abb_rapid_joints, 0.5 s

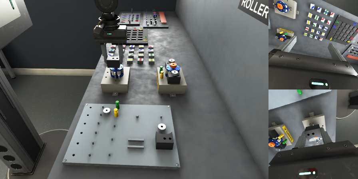R joints 110 5 -114 96 -66 17 96, 509 -51 135, 0 0 -100, -100 9 0, 47. L joints 132 15 -131 76 -75 46 143, 589 231 332, 0 0 -100, 0 100 0, 110. Torso joints 759. Base. Camera 573 -646 449, 2 79 -62, 100 -3 -2
T_ROB_R: MoveAbsJ [109.9,5.0,-113.7,96.2,-66.2,17.4,95.9], vmax, fine, tool0;
T_ROB_R: g_MoveTo 47.4;
T_ROB_L: MoveAbsJ [132.4,14.9,-130.6,76.4,-74.5,45.7,142.9], vmax, fine, tool0;
T_ROB_L: g_MoveTo 110.0;
Set_torso [758.8];
Set_base [0.0,0.0,0.0];

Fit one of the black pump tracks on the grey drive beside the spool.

T_ROB_R: MoveAbsJ [107.4,4.8,-115.0,95.8,-64.8,15.0,95.7], vmax, fine, tool0;
T_ROB_R: g_MoveTo 37.5;
T_ROB_L: MoveAbsJ [132.2,14.7,-130.6,76.2,-74.5,45.7,142.9], vmax, fine, tool0;
Set_base [0.1,0.0,0.0];
